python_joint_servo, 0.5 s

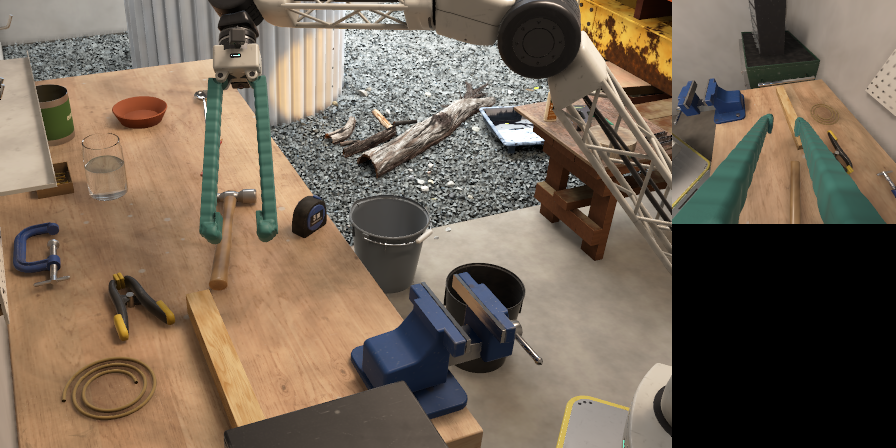R joints -9 36 59 46 100 78, 878 423 1042, -34 66 -67, 91 41 -5, 57. Torso joints 147. Camera 334 1344 1749, 32 -77 -55, -92 -39 2
arm.servo_j([-0.156, 0.626, 1.030, 0.801, 1.744, 1.362])
arm.gripper.move(0.057)
torso.move(0.147)

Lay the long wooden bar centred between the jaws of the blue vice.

arm.servo_j([-0.250, 0.804, 0.704, 0.749, 1.882, 1.330])
